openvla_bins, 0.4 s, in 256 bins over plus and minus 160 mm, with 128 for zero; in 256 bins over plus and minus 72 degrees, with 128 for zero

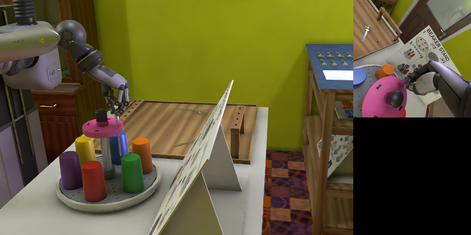R -146 -19 950, -2 93 37, 98 9 -17, 0, tips 12 32 104, 20 44 106, 5 44 105, -8 36 47. Base. Camera 1336, -4 -93 -37

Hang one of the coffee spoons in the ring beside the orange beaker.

128 128 128 128 128 128 10 127 117 131 129 135 130 128 134 130 128 128 128 128 128 128
